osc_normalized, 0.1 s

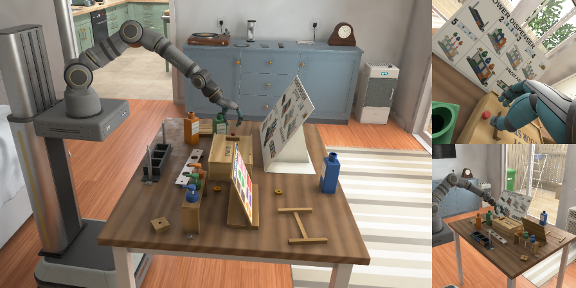R 658 68 132, 10 -1 -99, 99 -11 10, 30, tips 12 18 105, 20 61 105, 5 60 105. Base. Camera 801 -1245 692, -14 88 -44, 99 16 1

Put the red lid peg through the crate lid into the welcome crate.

[-0.051, -0.007, 0.088, 0.011, -0.061, 0.006, 0.26, 0.000, 0.000, 0.000, 0.000, 0.000, 0.000, 0.000, 0.000, 0.000, 0.000, 0.000, 0.000]
